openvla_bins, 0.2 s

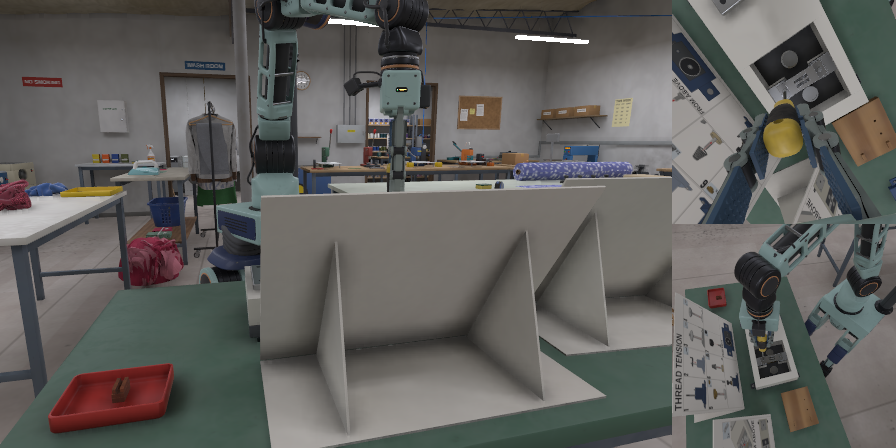R 106 -72 720, 0 98 20, 6 -19 98, 30. Base. Camera 318, 0 -98 -20

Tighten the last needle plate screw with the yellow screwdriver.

128 128 126 128 44 111 2 128 128 128
